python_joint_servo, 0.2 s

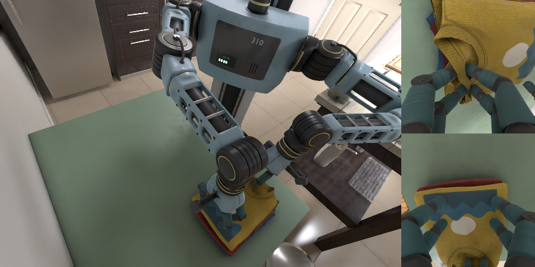R joints 92 -15 -98 40 -82 84 0, 529 101 100, 0 3 -100, -58 -82 -3, 62, tips 19 -38 131, 19 40 131, -19 41 131, -19 -40 131. L joints 79 72 -88 134 -104 66 34, 399 173 86, 23 -27 -93, 82 -46 34, 0, tips 18 2 130, 19 -12 130, -19 -7 132, -19 9 133. Torso joints 648. Base. Camera 739 58 596, -64 -13 -76, -36 92 14
right.servo_j([1.601, -0.259, -1.709, 0.704, -1.428, 1.469, -0.002])
right.gripper.move(0.062)
right.move_thumb(0.019, -0.038, 0.131)
right.move_index(0.019, 0.040, 0.131)
right.move_middle(-0.019, 0.041, 0.131)
right.move_ring(-0.019, -0.040, 0.131)
left.servo_j([1.380, 1.253, -1.534, 2.347, -1.812, 1.157, 0.590])
left.gripper.move(0.000)
left.move_thumb(0.018, 0.002, 0.130)
left.move_index(0.019, -0.012, 0.130)
left.move_middle(-0.019, -0.007, 0.132)
left.move_ring(-0.019, 0.009, 0.133)
torso.move(0.648)
base.move(0.000, 0.000, 0.000)

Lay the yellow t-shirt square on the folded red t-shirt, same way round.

right.servo_j([1.606, -0.195, -1.693, 0.785, -1.418, 1.433, 0.154])
right.gripper.move(0.040)
right.move_thumb(0.019, -0.027, 0.131)
right.move_index(0.019, 0.028, 0.131)
right.move_middle(-0.019, 0.029, 0.131)
right.move_ring(-0.019, -0.028, 0.131)
left.move_thumb(0.018, -0.021, 0.115)
left.move_index(0.019, 0.022, 0.108)
left.move_middle(-0.019, 0.033, 0.102)
left.move_ring(-0.019, -0.032, 0.102)
